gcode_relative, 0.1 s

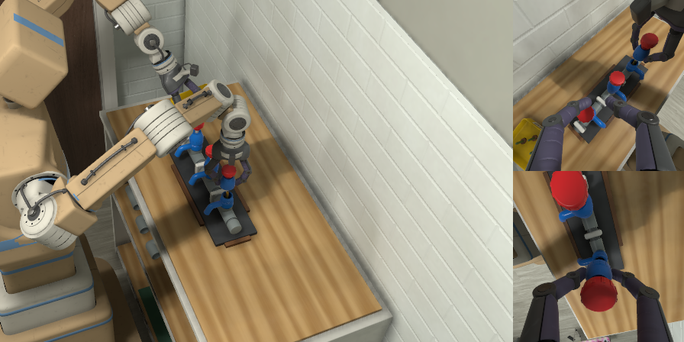R 492 -143 165, -1 0 -100, 94 -34 -1, 31, tips 0 -24 145, 0 24 146. L 482 45 234, 41 -43 -81, -72 -69 1, 20, tips 0 18 146, 0 -18 147. Base. Camera -46 -1191 1512, 34 58 -74, 91 -41 10

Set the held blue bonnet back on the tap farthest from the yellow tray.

T1 G91 G1 X0.2 Y0.3 Z-0.6 A0.0 B0.0 C0.0 S15.9
T2 G91 G1 X-1.1 Y13.2 Z-1.5 A0.1 B0.1 C0.3 S19.8
